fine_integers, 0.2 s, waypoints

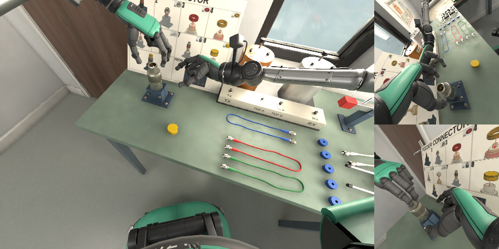R 570 -75 110, 2 90 -43, 100 -2 1, 45, tips 15 6 124, 15 87 125, 6 44 74, -10 40 66, -22 39 59. L 584 13 161, -1 -1 -100, 24 97 -1, 58, tips 15 -10 125, 24 -83 125, 6 -83 125, -10 -40 65, -21 -39 59. Base. Camera 182 -15 420, 52 -13 -84, -17 -98 4
57008,-7451,10963,-15436,-15259,-9762,4471,1483,592,12400,1497,8731,12534,650,4395,7368,-981,4016,6588,-2160,3865,5919,58363,1259,16135,-3742,-31082,106,5813,1537,-993,12473,2390,-8307,12503,628,-8305,12530,-974,-4026,6545,-2114,-3891,5932,0,0,0

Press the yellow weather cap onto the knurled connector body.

55122,-11587,13042,-16723,-16291,-8600,4452,1507,627,12384,1537,8768,12538,651,4311,7320,-982,4020,6608,-2098,3885,5856,58325,1287,18316,-1382,-31271,78,5922,1580,-984,12472,2389,-8398,12598,632,-8287,12528,-976,-4030,6569,-2098,-3901,5974,24,-23,-4
